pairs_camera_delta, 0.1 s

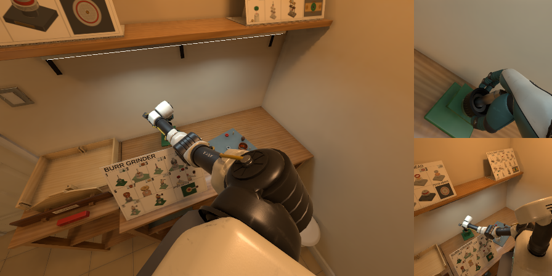R -263 -86 911, 0 66 75, -32 -71 62, 56, tips 13 12 124, 25 83 125, 7 84 125, -9 40 58, -21 40 53. Base. Head -55 49. Camera 773, 0 -66 -75

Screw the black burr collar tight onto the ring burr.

position x=+0 y=-3 z=-5 rotation rx=-0.1 ry=+0.2 rz=+0.1 grip=+13 thumb thumb_x=+0 thumb_y=-10 thumb_z=+0 index index_x=+0 index_y=+8 index_z=+0 middle middle_x=+0 middle_y=+8 middle_z=+0 ring ring_x=+0 ring_y=+0 ring_z=+2 little little_x=+0 little_y=+0 little_z=+2 | base forward=+0 left=+0 turn_left=+0.0
